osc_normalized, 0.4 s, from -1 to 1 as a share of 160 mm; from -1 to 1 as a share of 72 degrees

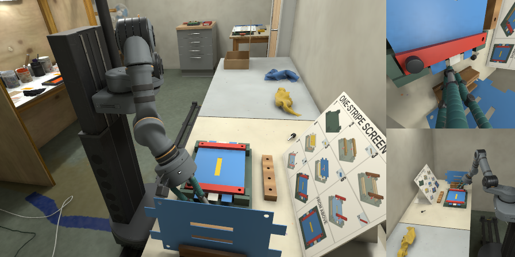R 493 -438 23, 52 -15 -84, 73 60 34, 21. Base. Camera 583 -860 572, -22 83 -52, 97 22 -7

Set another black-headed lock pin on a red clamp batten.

[-0.033, 0.002, 0.049, 0.000, 0.000, 0.000, 0.85, 0.000, 0.000, 0.000]
